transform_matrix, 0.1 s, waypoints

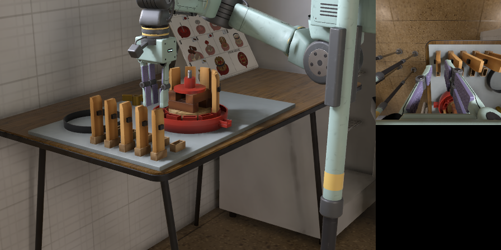R 452 375 164, 0 0 -100, 98 20 0, 28. Camera -679 1269 554, 72 -63 -30, -66 -75 -1
matrix: -0.197 0.980 0.004 0.452 0.980 0.197 -0.002 0.375 -0.003 0.003 -1.000 0.164; gripper: 0.028

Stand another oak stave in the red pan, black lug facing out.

matrix: -0.186 0.982 0.003 0.451 0.982 0.186 -0.001 0.375 -0.002 0.002 -1.000 0.158
